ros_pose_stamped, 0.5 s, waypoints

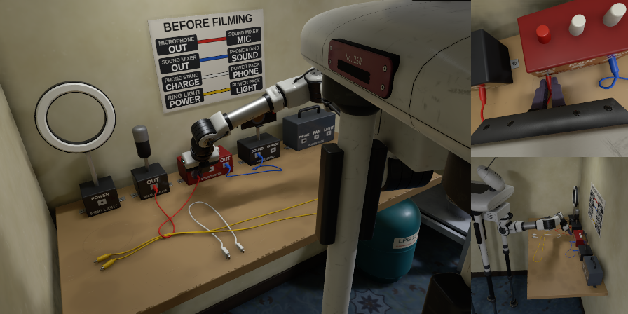R 676 427 50, 49 20 -85, 38 -92 0, 9. Base. Camera -315 352 583, 90 -5 -44, -9 -99 -7
pose: {position: {x: 0.6756, y: 0.4269, z: 0.0497}, orientation: {x: -0.943, y: -0.187, z: -0.270, w: 0.052}}
gripper: {position: 0.0091}
base: {forward: 0.0000, left: 0.0000, turn_left: 0.000}

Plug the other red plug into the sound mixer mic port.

pose: {position: {x: 0.6880, y: 0.4318, z: 0.0497}, orientation: {x: -0.942, y: -0.188, z: -0.272, w: 0.053}}
gripper: {position: 0.0001}
base: {forward: 0.0001, left: 0.0000, turn_left: 0.000}
